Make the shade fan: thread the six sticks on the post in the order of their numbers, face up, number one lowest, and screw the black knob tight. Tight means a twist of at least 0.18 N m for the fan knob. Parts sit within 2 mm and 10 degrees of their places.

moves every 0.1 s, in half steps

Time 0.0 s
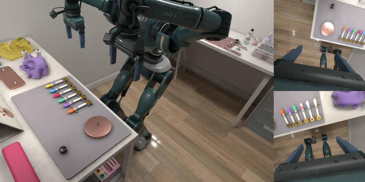C540 R433611461500600500429500571110e403567528 L499589379500600501429500571110e570548399

hold
B501502502
B504506506
B508512513
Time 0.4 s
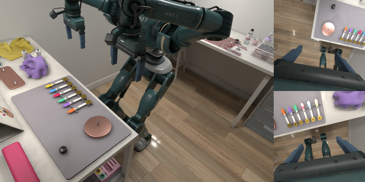C540 R434611459500600500429500570110e403567527 L501589377500600500429500570110e571548398

B512518519
B515524525
B518528530
B520532535
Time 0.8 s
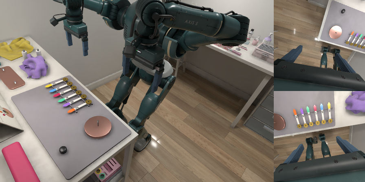C540 R442611440500600500423500564110e405567508 L514589364500600500423500564110e582548391

B522535538
B523538540
B524539541
B523538541
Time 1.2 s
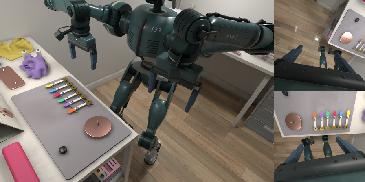C540 R455611413500600500416500555110e411567476 L536589345500600501416500555110e600548381

B522536539
B521534537
B520531533
B517527529
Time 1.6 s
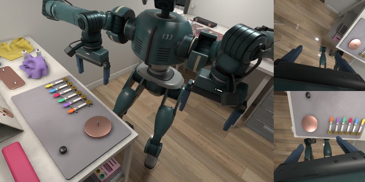C540 R470611390500600500411500546110e420567448 L558589332500600501411500546110e618548373

B514522524
B510516518
B507510511
hold
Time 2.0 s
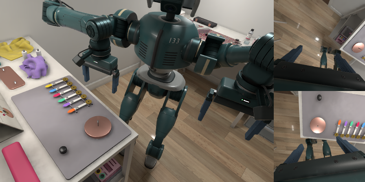C540 R478611381500600500409500542110e426567434 L568589326500600501409500542110e627548370

hold
hold
hold
hold
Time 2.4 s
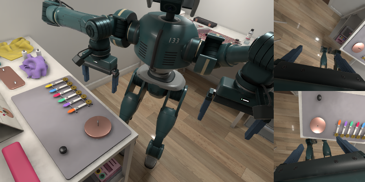C540 R477611381500600500409500542110e426567434 L567589326500600501409500542110e627548370

R484510513500502500460
R466522528500506500460
R447534544500510500460
R434540554500512500460
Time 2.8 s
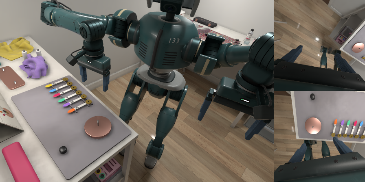C540 R470616388500600500411500546085e421570440 L567589326500600501409500542110e627548370

R427546561500512500460
R427546561500512500460
R427546561500514500460e472530596
R427546561500514500467e479526601
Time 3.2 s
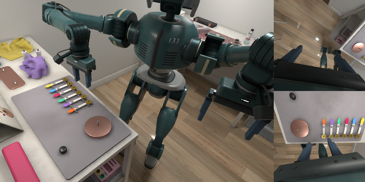C540 R454626401500600499416500555049e413578459 L567589326500600501409500542110e627548370

R427546561500512500500
R427546561502512500500
R427546561502514500500
R427546559500514502500
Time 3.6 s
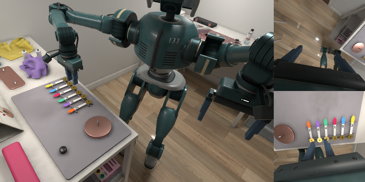C540 R439635414501600500422501562029e411584481 L567589326500600501409500542110e627548370

R429552559500512502500
R434560554500512500500
R447570544500510500500
R463574531500508500500
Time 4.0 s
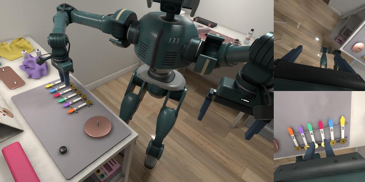C540 R427649425500600500427500568029e414589497 L567589326500600501409500542110e627548370

R478564516
R491546506
R498524502
hold
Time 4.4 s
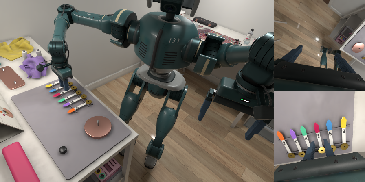C540 R425657426500600500427500569029e415590499 L567589326500600501409500542110e627548370

R500500500
hold
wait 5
R502514502500502500500
R502528502
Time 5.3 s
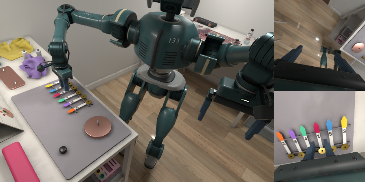C540 R425659426500600500428500569029e415590499 L567589326500600501409500542110e627548370

R502532502
R500526502
R500516502
hold
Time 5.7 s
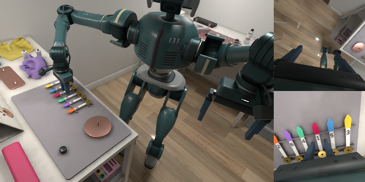C540 R425663427500600500428500569029e415591498 L567589326500600501409500542110e627548370

hold
R500498500500502500470
hold
R500500500
hold
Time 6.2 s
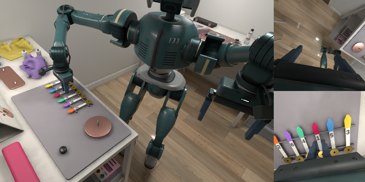C540 R425663427500600500429500570016e415591498 L567589326500600501409500542110e627548370

hold
hold
hold
hold
R500478500
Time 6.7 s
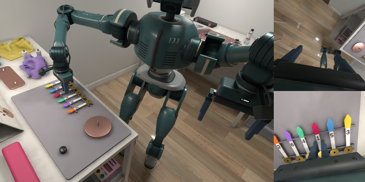C540 R425663427500600500429500570011e415591498 L567589326500600501409500542110e627548370

R502456498500498502500
R513438482500488502500
R526438463500480500500
R542458440500474500500
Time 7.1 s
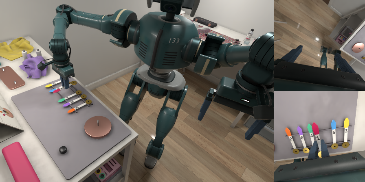C540 R429651421499600500422500563011e414590496 L567589326500600501409500542110e627548370

R554482426502470500500e480486406 Le500500500
R559498419502468500500e483484391
R559500417500468500500e492488392
R559502417498468498500e502492392
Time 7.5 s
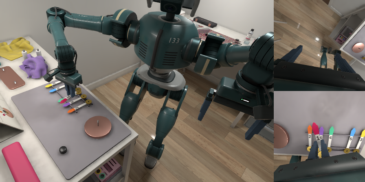C540 R441650404500600501410499544011e411587474 L567589326500600501409500542110e627548370

R559502417498468498500
R559500417500470500500
R561500418500470500500
R559500419500468500500
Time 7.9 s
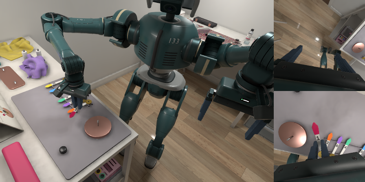C540 R453650387500600501403500522011e414586452 L567589326500600501409500542110e627548370

R559502419498468500500
R559502417498468500500
R559502417498470498500
R555500419500472498500
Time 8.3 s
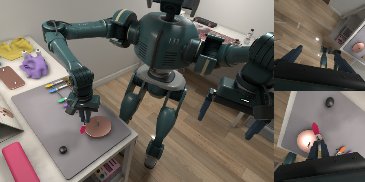C540 R465651369500600500400500500011e422587433 L567589326500600501409500542110e627548370

R552500426500474500500
R541500442498484500500e543494446
R528500461498494500500
R513500480
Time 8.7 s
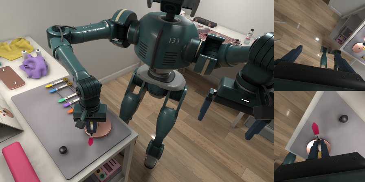C540 R473651358500600500401500490011e431587421 L567589326500600501409500542110e627548370

hold
hold
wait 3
R498500502
hold
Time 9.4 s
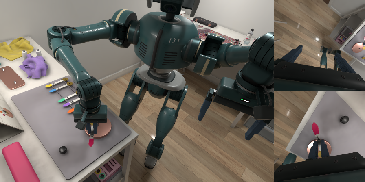C540 R473651358500600500400500490011e432587420 L567589326500600501409500542110e627548370

hold
hold
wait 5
R511500514
R519502527
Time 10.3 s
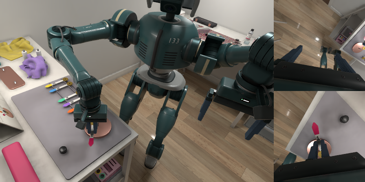C540 R473651359500600500400500490011e432587420 L567589326500600501409500542110e627548370

R519504525
R513506516
R507508507
R503508504
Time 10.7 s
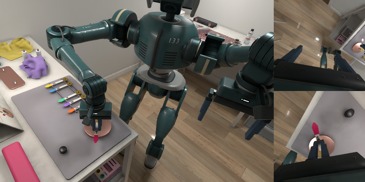C540 R476652363500600500400500490011e431587421 L567589326500600501409500542110e627548370

R500508500
R500510500
R500516500
R500522500
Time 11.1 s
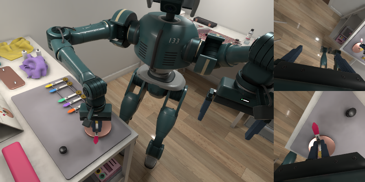C540 R476654363500600500400500490011e431588421 L567589326500600501409500542110e627548370

R500526500
R500528500
R500526500
R500520500
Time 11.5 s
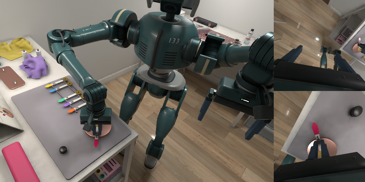C540 R476660363500600500400500490011e431591421 L567589326500600501409500542110e627548370

hold
R500502500
hold
hold
R500500500500500500510
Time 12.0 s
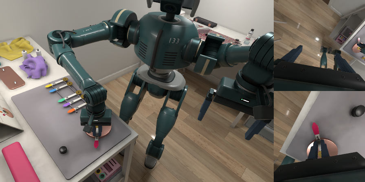C540 R476661363500600500400500490011e431592421 L567589326500600501409500542110e627548370

R500500500500500500509
hold
hold
R500488500500500500510
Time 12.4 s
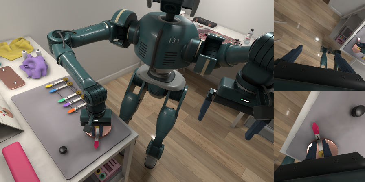C540 R476661363500600500400500490020e431592421 L567589326500600501409500542110e627548370

R500468500
R495452505500506500500
R489448516500518500500
R479458532500530500500
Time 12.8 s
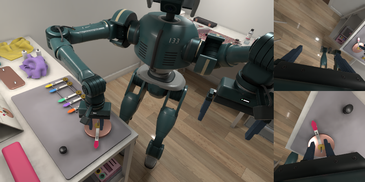C540 R475652365500600500400500498030e430588423 L567589326500600501409500542110e627548370

R469478544500536500500
R464498553502540500500
R462508553502540500500
R462512553500540500500
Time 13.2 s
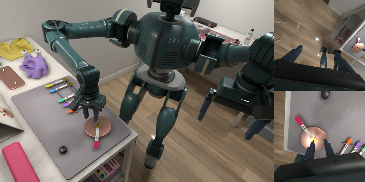C540 R468651376500600500404500527030e422587432 L567589326500600501409500542110e627548370

R462514553500538500500
R464516553500538500500
R464518553502540500500
R464518553502540500500
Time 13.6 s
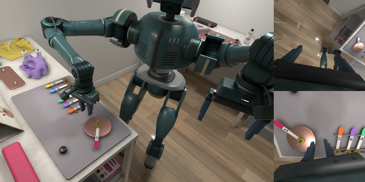C540 R460654387500600500415500553030e416588445 L567589326500600501409500542110e627548370

R464516553502538500500e480500558
R462514553500532500500
R460510553500522500500
R466508550500512500500
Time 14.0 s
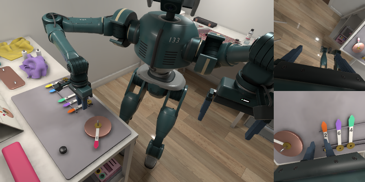C540 R452657399500600500428500569030e412589458 L567589326500600501409500542110e628548370

R474502537
R486500523
R492500512
hold
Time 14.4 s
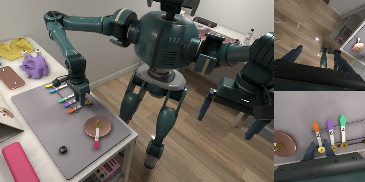C540 R450657403500600500428500569030e411589466 L567589326500600501409500542110e628548370

hold
hold
R498514500
R496528501502502500500
R496532501
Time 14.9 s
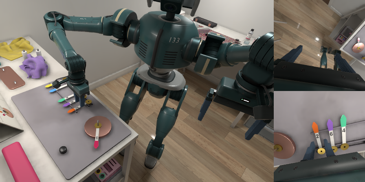C540 R449660403500600500428500570030e411590465 L567589326500600501409500542110e628548370

R500526500500500500500
R500514502
hold
R500500500
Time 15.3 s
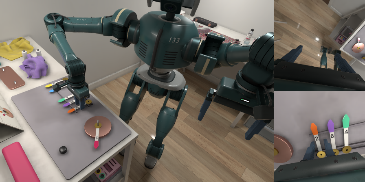C540 R449663403500600500428500570030e411591465 L567589326500600501409500542110e628548370

R500500500500500500470
hold
R500500500
hold
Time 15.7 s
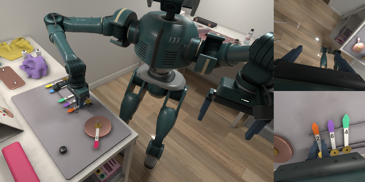C540 R449663403500600500428500570012e411591465 L567589326500600501409500542110e628548370

hold
hold
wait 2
R500476500500498500500
R503450493500494500500
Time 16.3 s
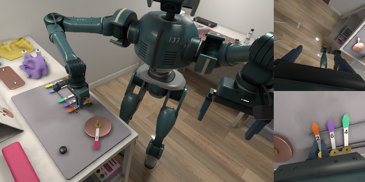C540 R449662403500600500428500569011e411591465 L567589326500600501409500542110e628548370

R511436470500484500500
R525440443500472500500
R534462417500466502500e519478409
R540488404500466502500e529484396
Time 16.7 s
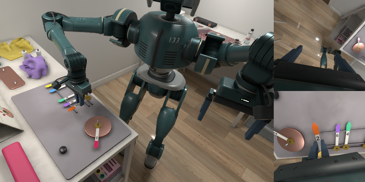C540 R453651393500600500417500556011e413587455 L567589326500600501409500542110e627548370

R543502395500466500500
R543502395500468498500
R541502398498468498500
R539502406498470500500
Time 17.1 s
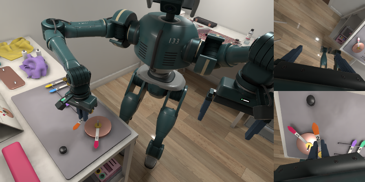C540 R462651371500600501406500535011e422586433 L567589326500600501409500542110e627548370

R532502424498478500500
R523502445498488500500
R509502472
hold
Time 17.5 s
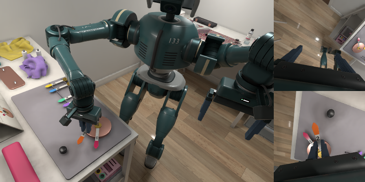C540 R467651359500600501403499525011e430587423 L567589326500600501409500542110e627548370

hold
R500500500
hold
hold
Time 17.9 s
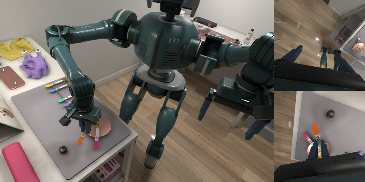C540 R467651359500600500403500525011e430587423 L567589326500600501409500542110e627548370

hold
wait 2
R515500516
R531502527
R531502525
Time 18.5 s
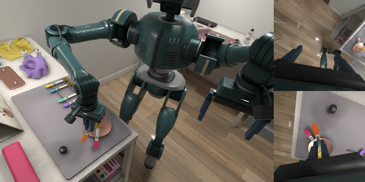C540 R470651362500600500403500525011e429587423 L567589326500600501409500542110e627548370

R519504515
R507506507
R503508504
R500508500
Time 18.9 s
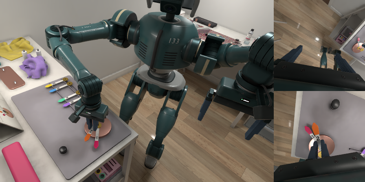C540 R472653364500600500403500525011e429588423 L567589326500600501409500542110e627548370

R500510500
R500516500
R500522500
R500524500
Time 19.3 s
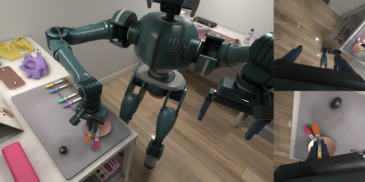C540 R472656364500600500403500525011e429589423 L567589326500600501409500542110e627548370

R500524500
R500522500
R500518500
R500510500
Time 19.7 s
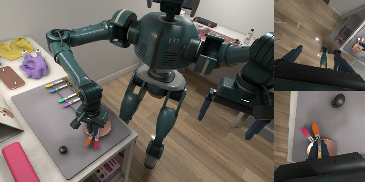C540 R472661364500600500403500525011e429592423 L567589326500600501409500542110e627548370

hold
hold
R500500500500500500510
R500500500500500500509
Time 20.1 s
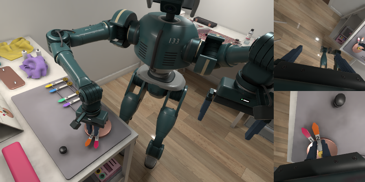C540 R472661364500600500403500525020e429592423 L567589326500600501409500542110e627548370

hold
hold
R500496500500500500510
R500478500
R497458505
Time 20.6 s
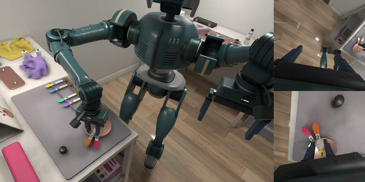C540 R472658364500600500403500525030e429591423 L567589326500600501409500542110e627548370

R481448521500502500500
R463452545500504500500e465468547
R444472566500512500500
R435494580500518500500
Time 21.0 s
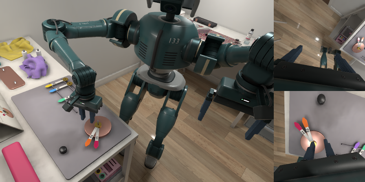C540 R464650374500600500405500531030e423585432 L567589326500600501409500542110e627548370

R430508587502520500500
R428510587502520500500
R428510587502520500500
R430510587500522500500
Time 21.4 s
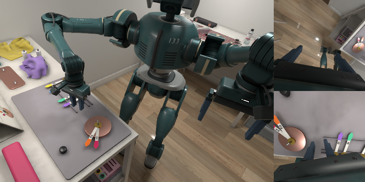C540 R449652393500600500410500544030e413587454 L567589326500600501409500542110e627548370

R429510585500522500500
R427510586502522500500
R427510586502520500500
R430510587500520502500
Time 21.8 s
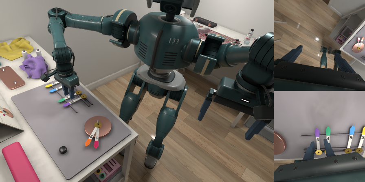C540 R434654411500600500418500557030e411589478 L567589326500600501409500542110e627548370

R429510585500520502500
R429508585502520500500
R429508585502518500500
R429508585500514500500
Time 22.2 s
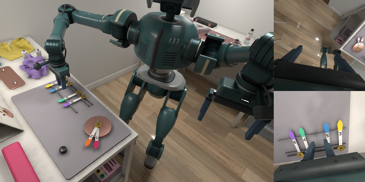C540 R420656429500600500427500568030e415590500 L567589326500600501409500542110e627548370

R436508576500508502500
R446506564
R461502545e523506541
R475500531500500500500
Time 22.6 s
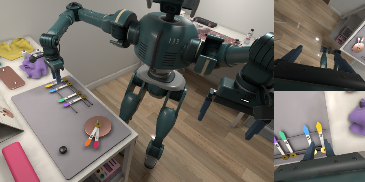C540 R410657441500600500428500570030e422591513 L567589326500600501409500542110e627549370

R487500517
R493500507
hold
hold
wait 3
